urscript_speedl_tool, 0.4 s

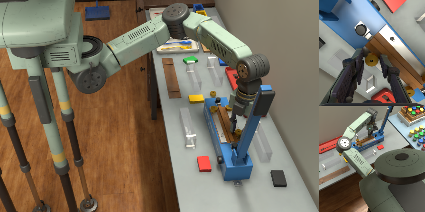R 264 821 828, 0 100 0, -77 0 63, 32. Base. Camera 921, 0 66 76, 100 -1 0

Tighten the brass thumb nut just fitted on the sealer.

speedl(in_tool([0.000, 0.000, 0.000, 0.00, 0.00, -0.36]), a=5)
rq_move(228)
set_base([0.000, 0.000, 0.000])
